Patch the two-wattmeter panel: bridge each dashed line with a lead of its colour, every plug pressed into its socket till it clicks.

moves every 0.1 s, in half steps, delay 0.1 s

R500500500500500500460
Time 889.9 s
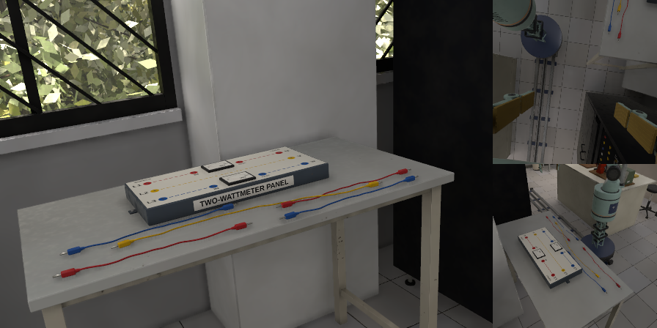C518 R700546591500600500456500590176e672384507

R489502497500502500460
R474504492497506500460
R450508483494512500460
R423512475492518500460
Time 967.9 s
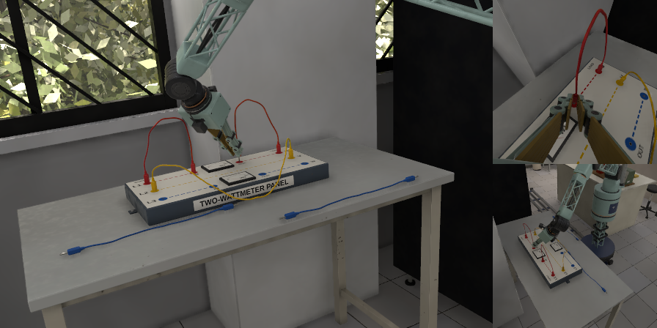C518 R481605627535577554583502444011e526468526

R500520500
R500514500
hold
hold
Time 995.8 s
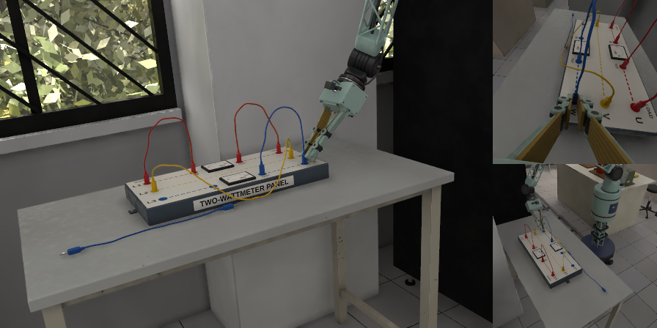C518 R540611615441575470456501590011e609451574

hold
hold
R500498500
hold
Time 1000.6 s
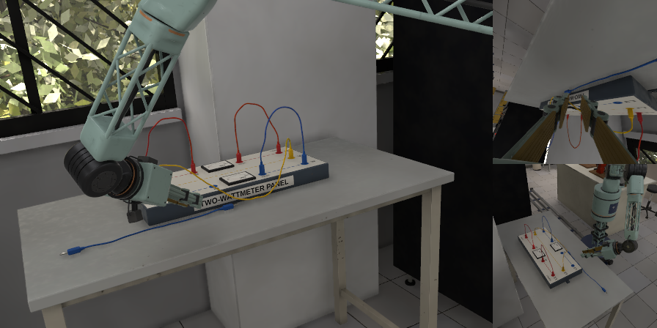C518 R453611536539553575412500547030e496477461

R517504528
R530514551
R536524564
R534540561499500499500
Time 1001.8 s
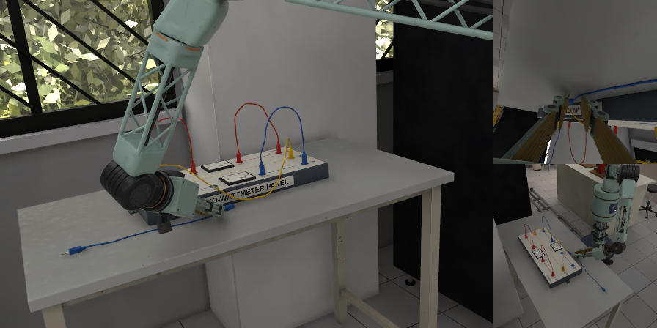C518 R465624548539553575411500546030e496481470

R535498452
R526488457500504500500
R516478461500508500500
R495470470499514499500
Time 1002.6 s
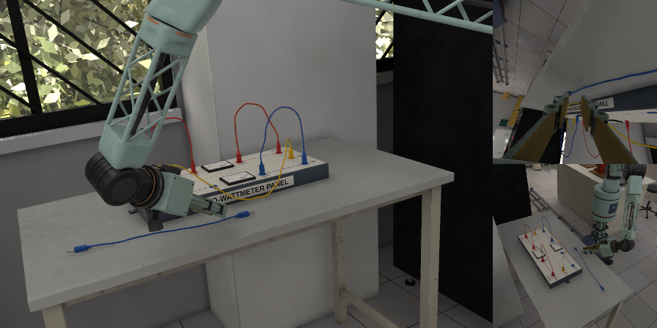C518 R467616532549554569418500558030e496476462

R474494489501514499500
R486496496
R496498498
hold
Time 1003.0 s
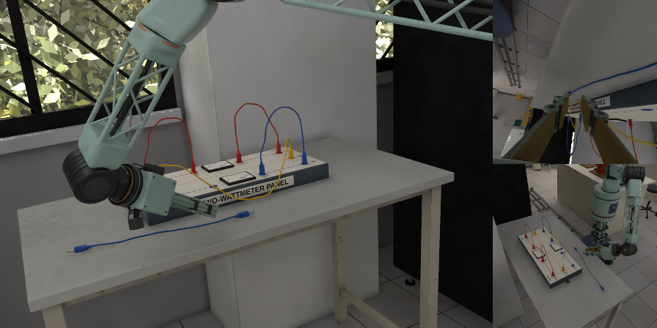C518 R463615530555553565424500565030e494482462

hold
R503500503500504500500
R507500507500512500500
R512502513500520500500
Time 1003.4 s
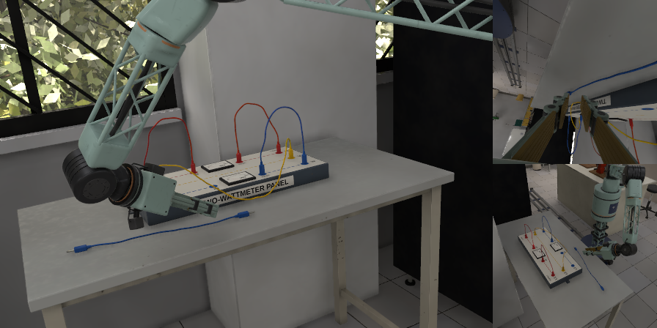C518 R463615530556553564425500566030e494482462

R517502519500528500500
R524500527500534500500
R532502533500536500500
R540508539500538500500
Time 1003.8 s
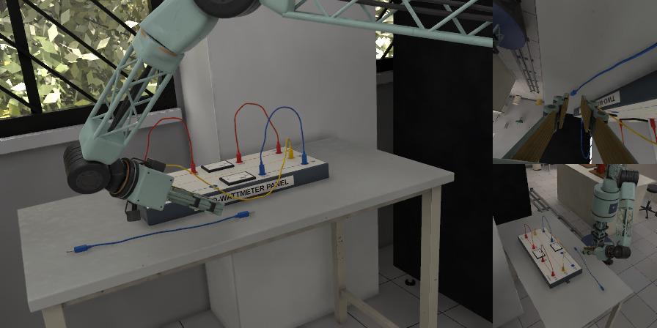C518 R468615534568553551440500580030e494488470

R549514545500538500500
R554528545500530500500
R553536541500520497500
R538534525501510499500
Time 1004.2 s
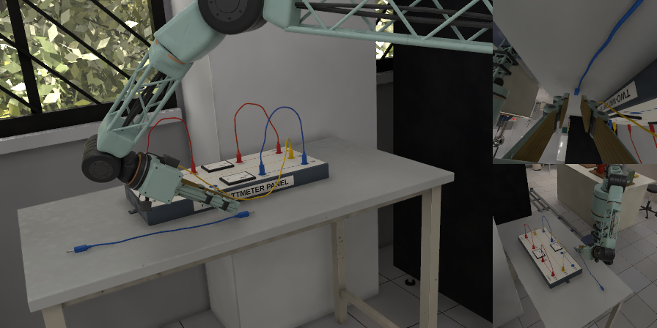C518 R478619544578554533461500592030e496496486

R523530514
R510512505
hold
R500500500
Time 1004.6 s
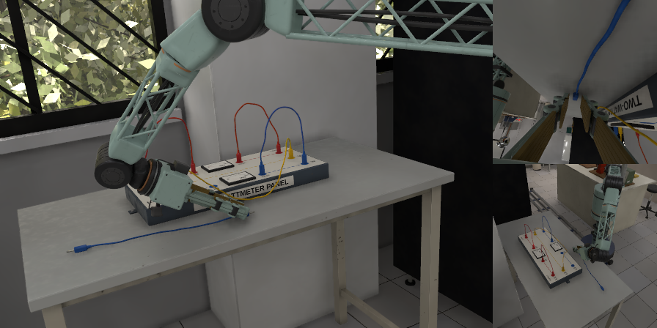C518 R482624547579553531464499593030e497499491

R499500499500500500470
R500500500
hold
hold
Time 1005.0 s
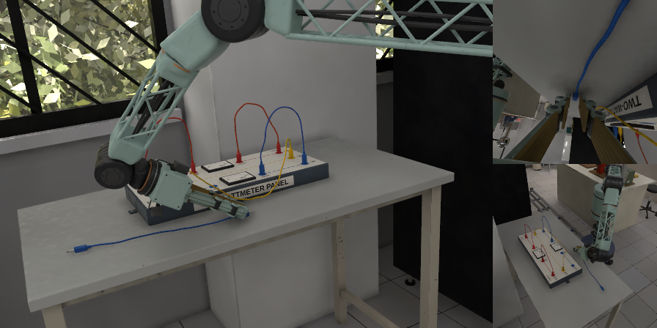C518 R482624546579553531464500593015e497500491

hold
hold
hold
hold
R499486501499500501500
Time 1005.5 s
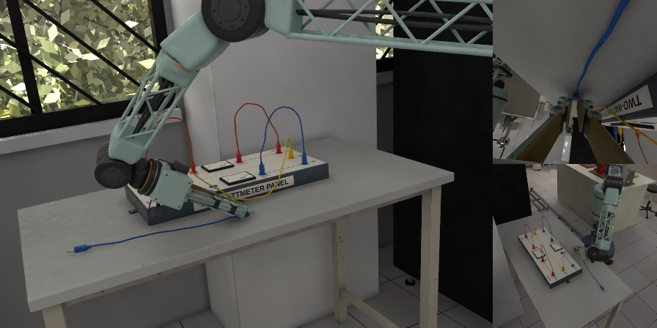C518 R482624546579553531464499593011e497499491

R497470503497500505500
R497454508495500515500
R498448513493502525500
R495448518490504533500
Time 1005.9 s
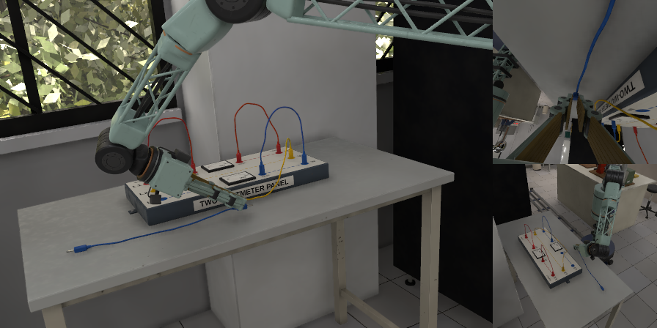C518 R482617548575558531463499593011e499491491

R495454521488504538500
R494462524487504539500
R493466522487502539500
R492470524487502539500
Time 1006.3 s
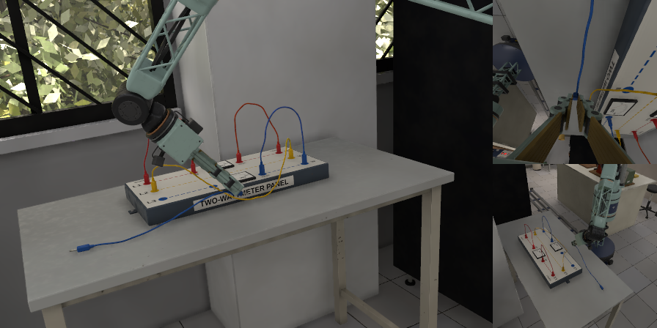C518 R481608552558578524466497594011e510466496

R493474522488504540500
R493478525488504540500
R493478525488504540500
R493480525488504538500
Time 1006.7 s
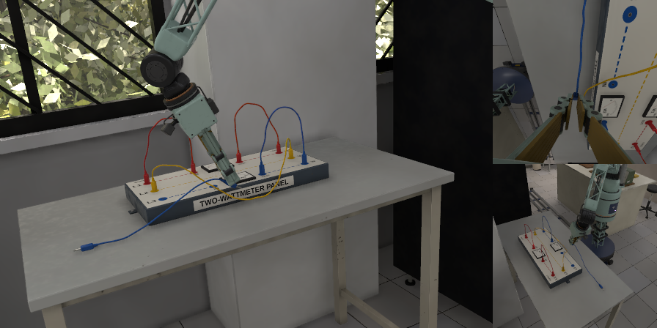C518 R479603557534592517469495595011e524446502

R493484525488504538500
R493486525487506539500
R493486525487506539500
R492486526488506540500
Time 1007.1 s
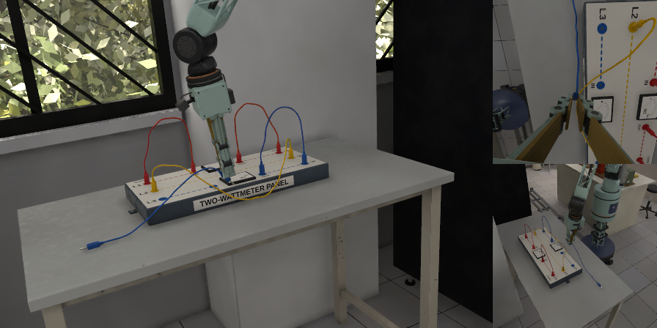C518 R478600562509599508474494596011e537433508

R490490528489506539500
R490492528490504536500
R490496525490504533500
R490498525490506531500
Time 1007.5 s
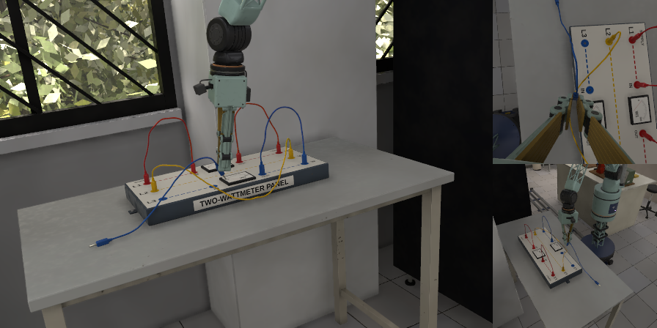C518 R476598567486599502478494597011e549426516

R490496525491506529500
R489498523492504526500
R489502521492504526500
R488506522492506526500
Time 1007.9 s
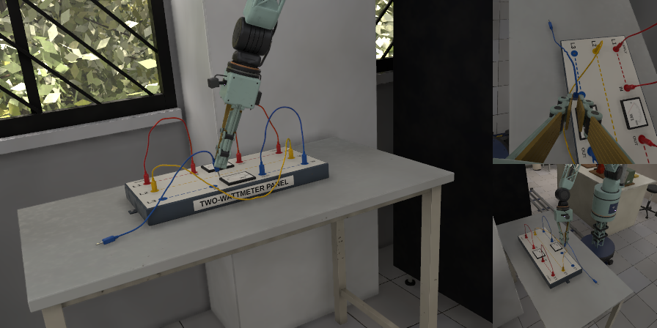C518 R474597573465593497484497599011e556426523

R486508523492506526500
R486514521493506522500
R486522515495504518500
R491522508497504511500
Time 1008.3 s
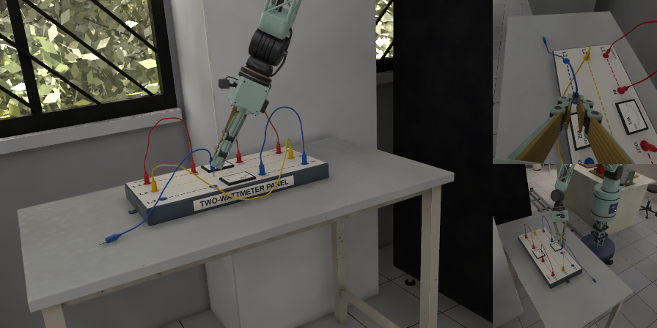C518 R471599578450587495489499599011e560429531

R497518503
hold
R499506499
hold
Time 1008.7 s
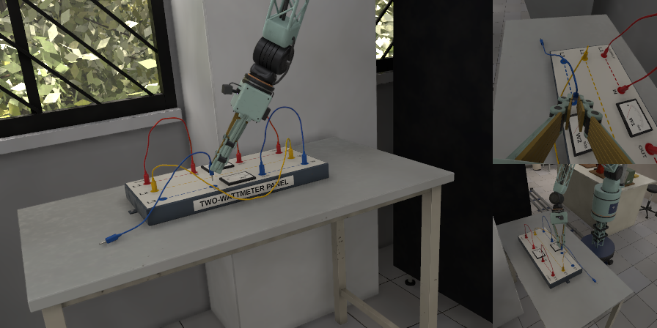C518 R471602579447585495490500599011e560433534

hold
hold
hold
R500508497501500501500
R502514496
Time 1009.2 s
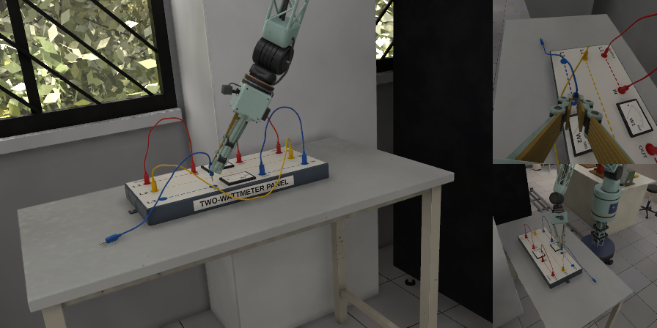C518 R471602579447585495490500599011e560433534

R501516499503500503500
R500514500
R500512500
R500514500
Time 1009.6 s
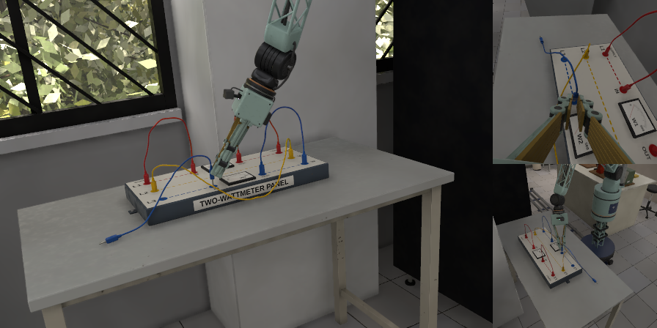C518 R471605578446584496490498599011e559435535

R500518500
R500520500
R500516500
hold
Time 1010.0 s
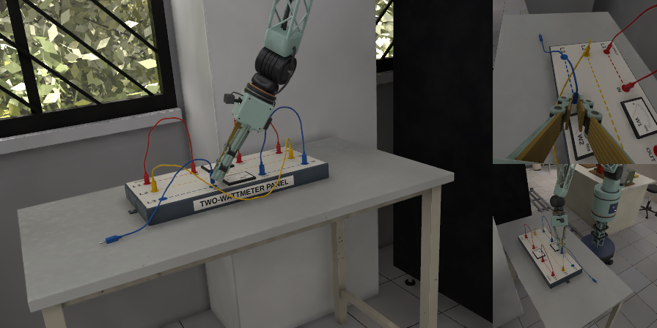C518 R471608578446584496490499599011e558437536

R500504500499500499500
hold
hold
R499514499
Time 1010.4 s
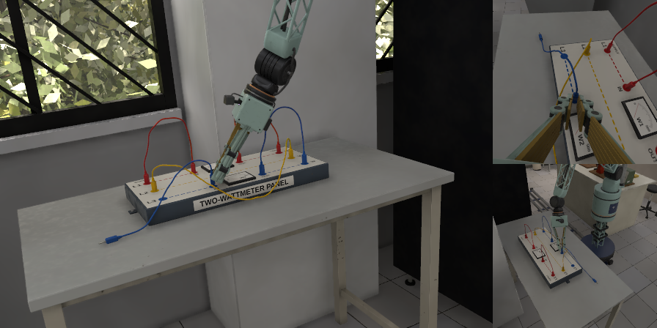C518 R471609578446584495489499599011e558438537

R497522500499500496500
R497530500
R497530500500500494500
R499528499
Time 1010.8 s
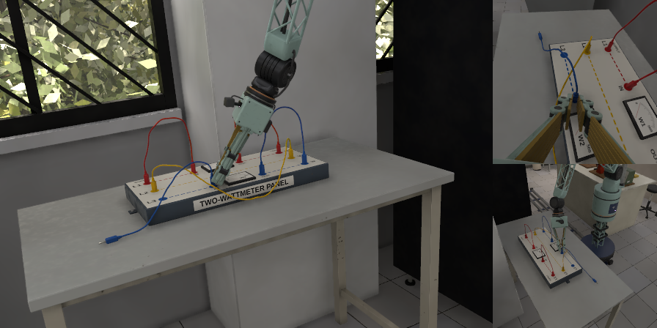C518 R471611578446584495489500599011e557439537

R499526499
R499518499502500496500
R499510499500500497500
R499504499501500499500
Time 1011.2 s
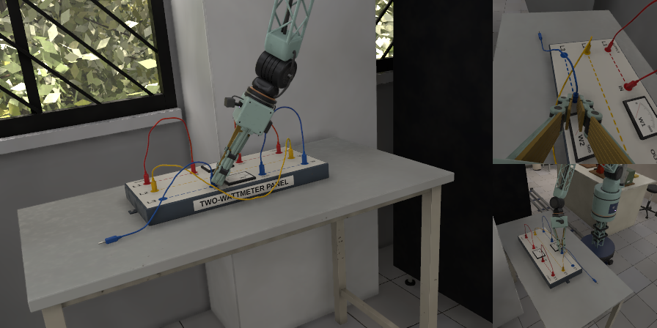C518 R471611578446584495489499599011e557439537

R501498499
hold
hold
R501498499499500501518
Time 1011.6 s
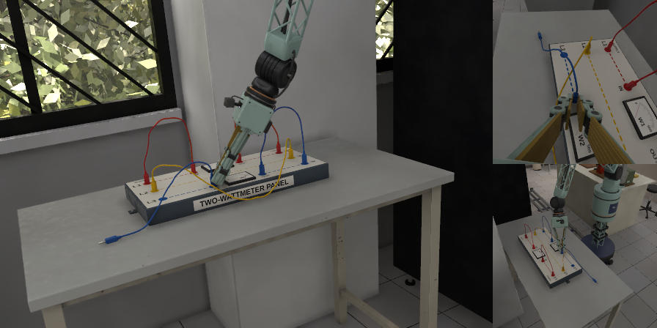C518 R471611578446584496490499599011e557438537

hold
hold
hold
hold
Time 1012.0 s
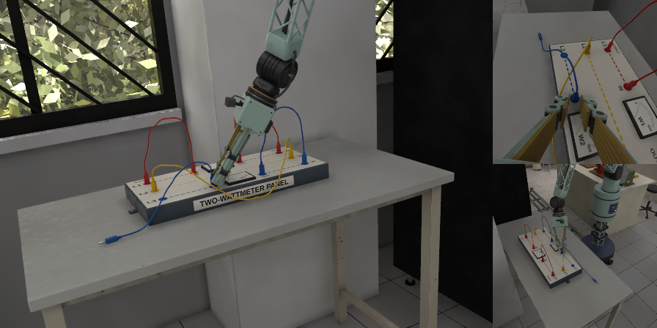C518 R471610578445584495490499599030e558438537

hold
hold
hold
R506488500
R513470499499502499500
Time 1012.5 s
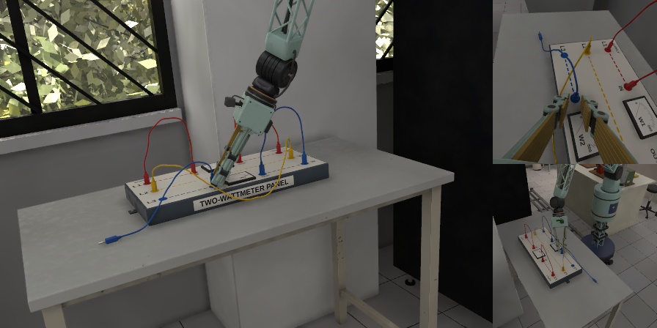C518 R471610578446584495490499599029e557438537

R520446493492508497500
R522430483485514495500
R513426475481520493500
R502432469475524490500
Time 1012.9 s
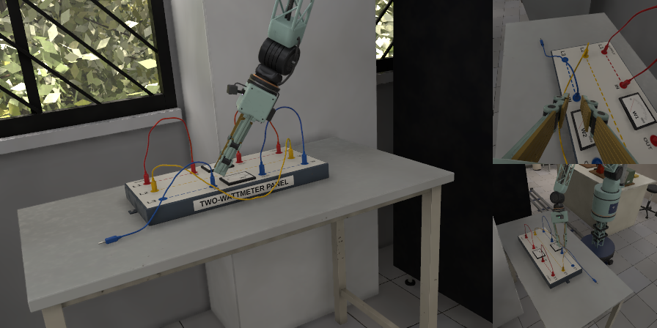C518 R475600576447584494495504600029e562430533

R492446467472526490500
R487456471471528491500
R485462471471528491500
R483468472471526491500
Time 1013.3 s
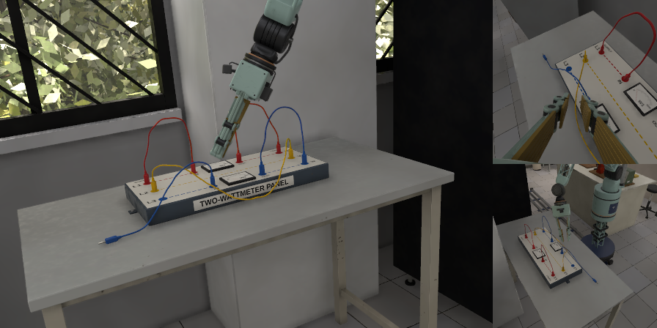C518 R474588570450586489516522596029e565422527

R482474474472526493500
R480480475472526493500
R480484475472526493500
R480486475472528493500
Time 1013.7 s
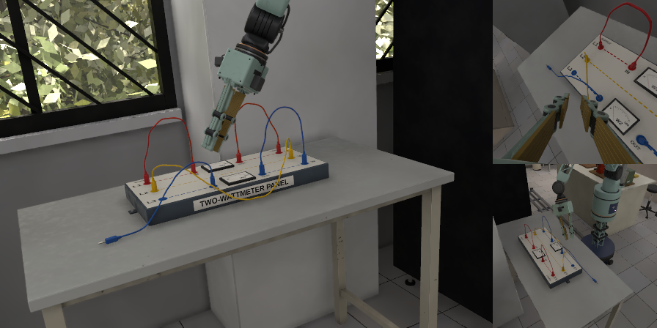C518 R470582564452586481537539585029e564420524

R480488478472528493500
R480490478473526494500
R478492479473526494500
R478494479472528493500
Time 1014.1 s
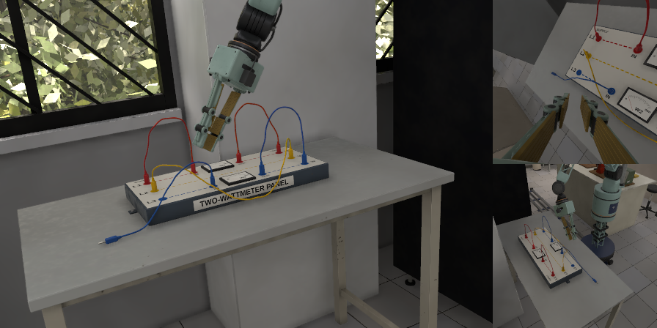C518 R466579559453584474555551566029e562421524

R478498482472528493500
R478500485473526494500
R480500483473526494500
R478502482473528494500
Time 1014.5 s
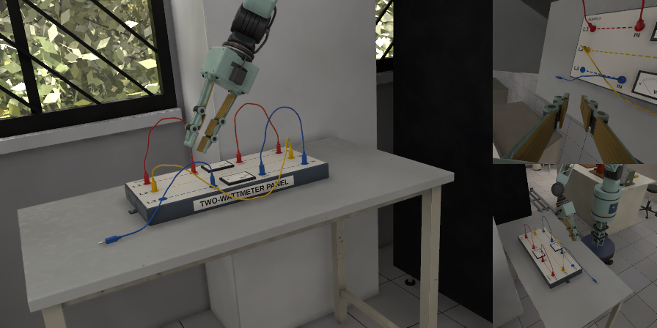C518 R462578556452582469568557545030e560424525

R477504483473528494500
R478506485473528494500
R477510486472526493500
R477510486473526494500
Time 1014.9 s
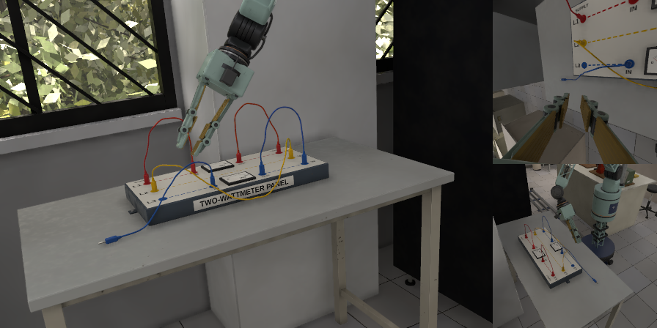C518 R456579552449578463579559515029e557428526

R477514486473528494500
R478514485473528494500
R477516486473528494500
R475518487473528494500
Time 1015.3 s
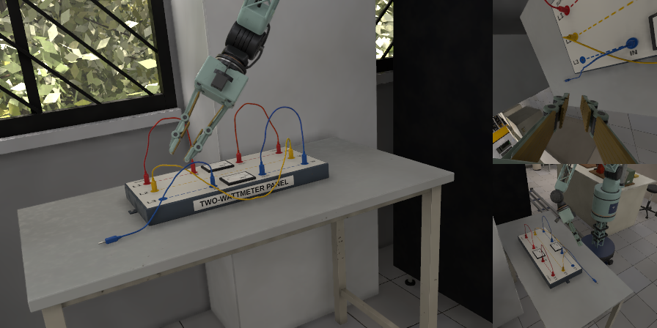C518 R452581549446573459583556490029e554432528

R475520487473528494500
R477524489472528493500
R477528489474528492500
R474526489475528493500
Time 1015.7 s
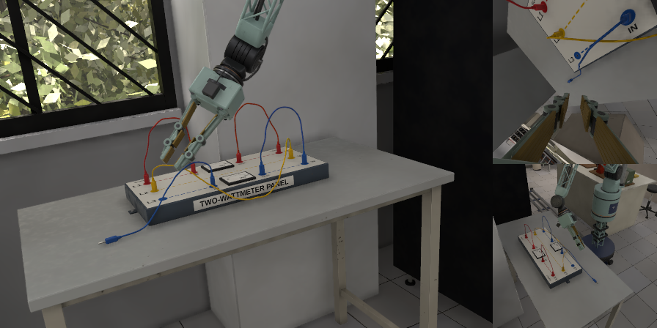C518 R446586546441568456580544459029e551438530

R474530489475528496500
R474536492473528494500
R474540492475528493500
R472542490475528493500
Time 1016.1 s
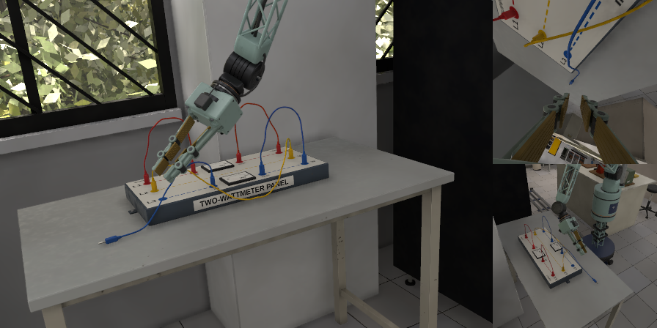C518 R440593543435563456571529437029e546445532

R469548490475528493500
R468554491475528493500
R467560490476528494500
R469560490480524496500
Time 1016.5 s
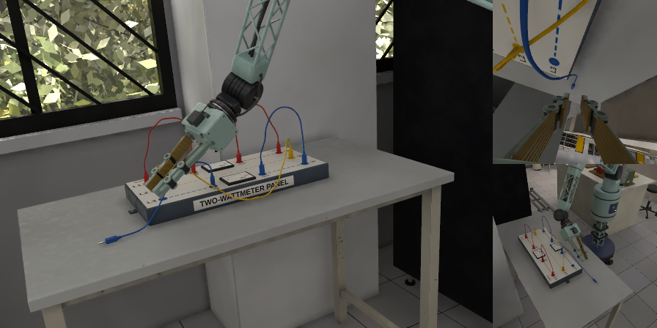C518 R434603541431559458558511419030e540454533

R475550493487516498500
R482534495494510500500
R492516497
R496508498
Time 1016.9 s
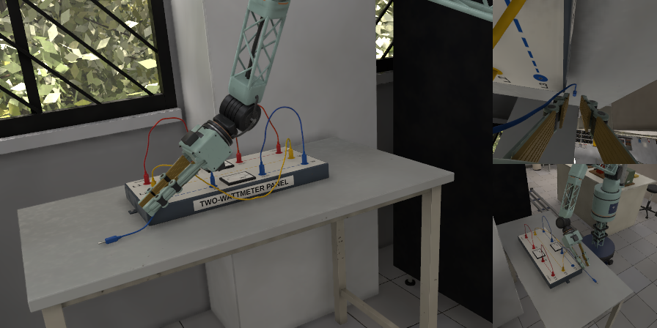C518 R428613540427556460548500412029e535464534

hold
hold
R490500495500498497500
R479500489
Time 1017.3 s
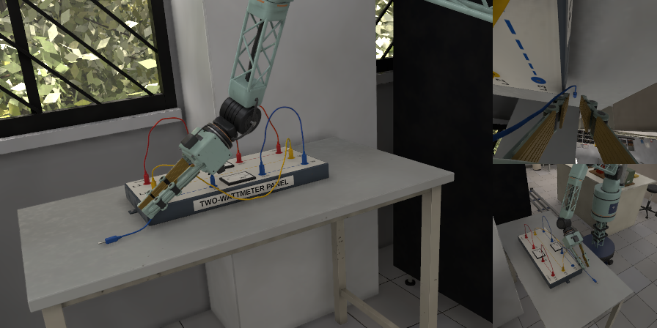C518 R428614539427556461547501412029e534465534

R463502482500496497500
R450506475503496497500
R439514468503496497500
R435524464
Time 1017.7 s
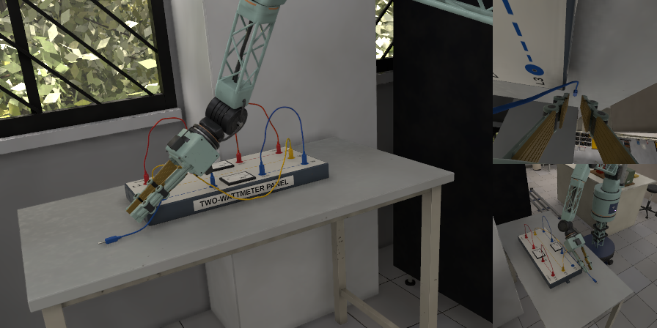C518 R419615535430558459550500414030e531467531

R444534470501500499500
R457534476
R475528487
R486522494
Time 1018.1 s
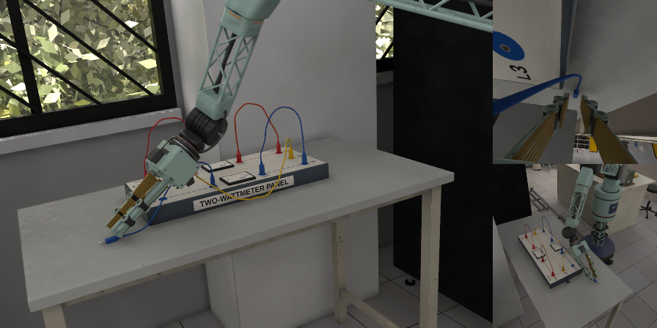C518 R409621529431560458552499414029e523474525

R496512496
hold
hold
R500500500500500500470
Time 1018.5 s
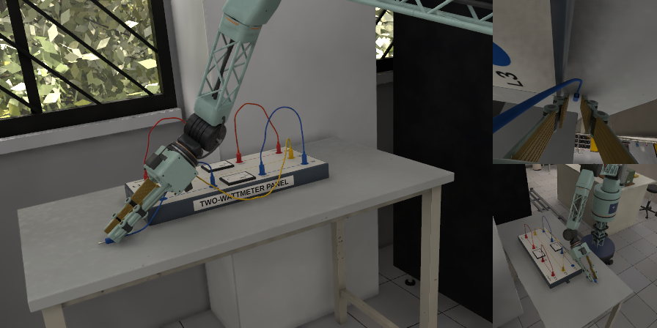C518 R407624528431559459551500414029e521477525

hold
R500500500
hold
hold
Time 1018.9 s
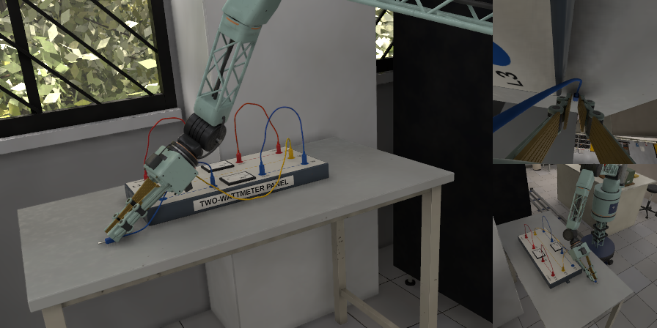C518 R407624528431559459551500414012e521477525

hold
hold
hold
R501486501
R503470503503500497500
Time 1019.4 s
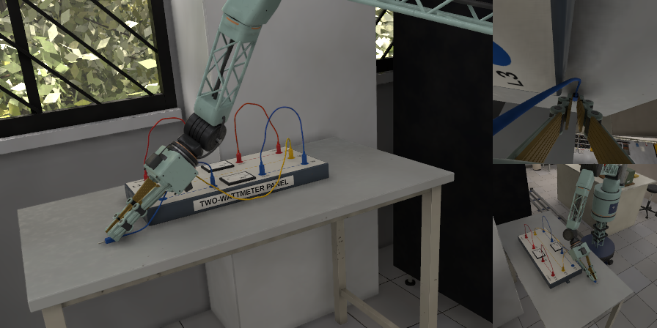C518 R407624528431559459551500414011e521477525

R507450507509498489500
R509438513514496479500
R515440519520494471500
R514448525524494467500
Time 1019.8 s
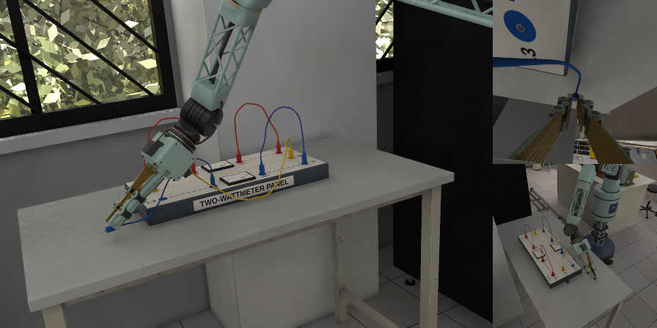C518 R409615530434565461552501414011e524467522

R514460525526494469500
R514466525526496469500
R514472522524496470500
R513474523524496470500
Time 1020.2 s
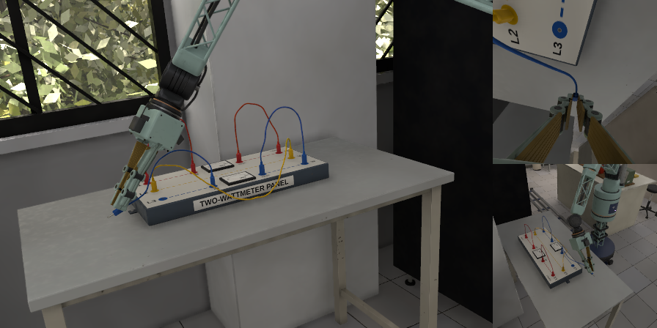C518 R412606535452582471556503417011e525455514

R514480522526496469500
R514482525527496467500
R514482525527494467500
R514484525527494467500
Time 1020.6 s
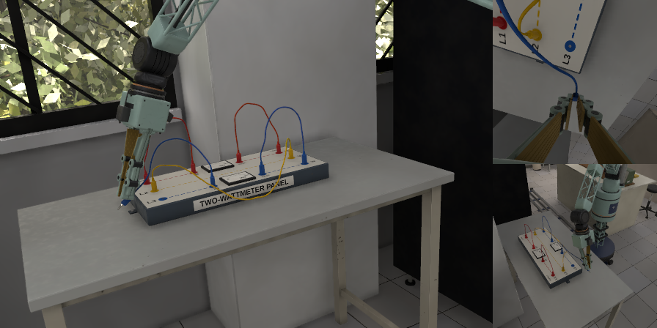C518 R415601540471594484559505420011e523452507

R517488525527496467500
R517490525529496466500
R517492525529496466500
R516492523529494466500
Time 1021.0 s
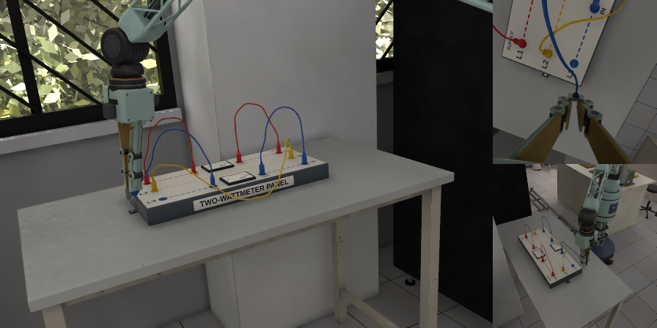C518 R419598545493600500564505423011e517455500

R517494525530494468500
R518496526529496469500
R518500526529496466500
R518502526529494466500
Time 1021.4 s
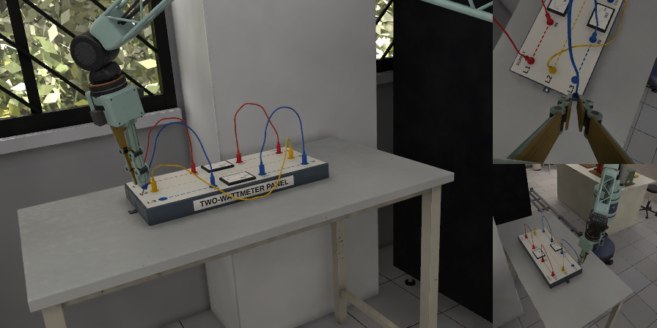C518 R422596550514597518567504426011e510465494

R518506526527494467500
R518508526527494470500
R516514521523496474500
R511520515519498480500
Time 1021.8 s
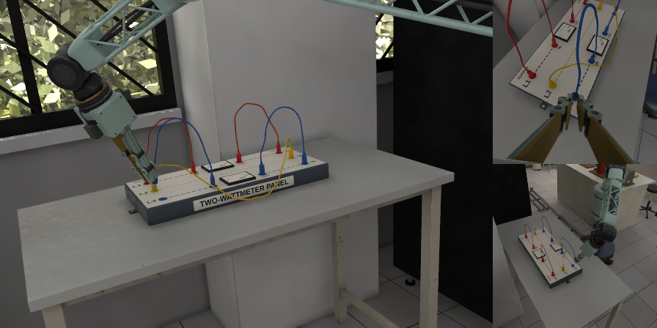C518 R426597555533588535571501430011e502480489

R508522509512498486500
R503520503
R501514501
R500506500
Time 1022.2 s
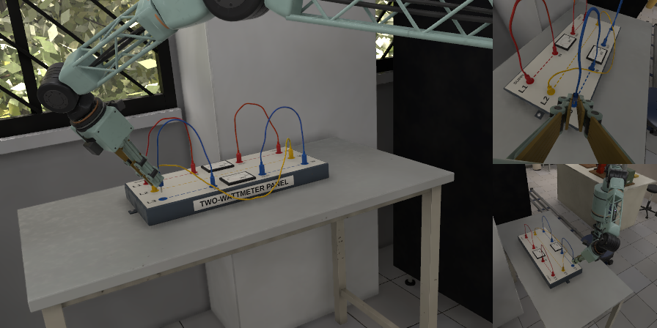C518 R428601557541581542572500431011e498491487

hold
hold
hold
R500502500
